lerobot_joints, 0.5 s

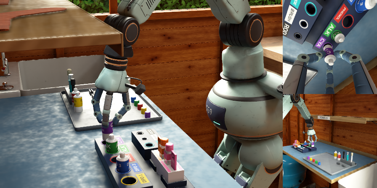R joints -26 33 92 -12 39 26, 520 241 101, 18 1 -98, 97 14 18, 25, tips 0 -20 146, 18 10 146, -18 10 146. Torso joints 286. Base. Camera 718 1226 512, -27 -91 -32, -96 29 -1
{"j1.pos": -26.3, "j2.pos": 32.8, "j3.pos": 92.3, "j4.pos": -11.5, "j5.pos": 39.2, "j6.pos": 26.2, "grip.pos": 18, "thumb_x.pos": 0.0, "thumb_y.pos": -20.5, "thumb_z.pos": 146.1, "index_x.pos": 17.7, "index_y.pos": 10.2, "index_z.pos": 146.2, "middle_x.pos": -17.9, "middle_y.pos": 9.7, "middle_z.pos": 146.0, "t1.pos": 286.5, "forward.pos": 0.0, "left.pos": 0.0, "turn_left.pos": 0.0}

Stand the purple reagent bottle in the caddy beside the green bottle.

{"j1.pos": -26.2, "j2.pos": 33.6, "j3.pos": 92.1, "j4.pos": -11.8, "j5.pos": 38.7, "j6.pos": 26.4, "grip.pos": 7, "thumb_x.pos": 0.0, "thumb_y.pos": -11.2, "thumb_z.pos": 142.1, "index_x.pos": 5.1, "index_y.pos": 3.0, "index_z.pos": 140.0, "middle_x.pos": -5.7, "middle_y.pos": 2.9, "middle_z.pos": 139.9, "t1.pos": 286.5, "forward.pos": -0.2, "left.pos": -0.1, "turn_left.pos": 0.0}
